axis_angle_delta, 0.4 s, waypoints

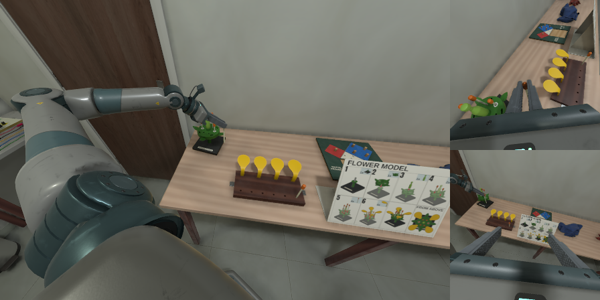R 352 -358 1479, 63 46 -62, 60 -80 2, 128. L 579 444 1100, 67 -35 -66, -46 -89 0, 13. Base. Head 39 44. Camera 116 52 1514, 56 46 -70, 63 -77 0

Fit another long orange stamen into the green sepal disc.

right position: 0.0 0.0 0.0; rotation: -0.53 -0.83 -0.17 0.1
left position: 1.2 12.7 0.4; rotation: 0.05 0.01 1.00 12.1; gripper: 0.0
base: 0.0 0.0 0.0
